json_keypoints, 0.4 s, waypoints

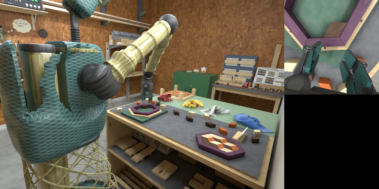R 676 59 97, -1 -1 -100, -23 97 -1, 54. Base. Camera -304 -841 508, 69 68 -27, 71 -70 4
{"arm": {"points": [677.0, 61.0, 216.6, 684.8, 23.4, 97.1, 667.6, 95.1, 96.1]}, "base": [0.0, 0.0, 0.000]}

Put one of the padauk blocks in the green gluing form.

{"arm": {"points": [774.1, 99.7, 214.6, 798.6, 71.1, 94.9, 749.3, 125.9, 94.4]}}
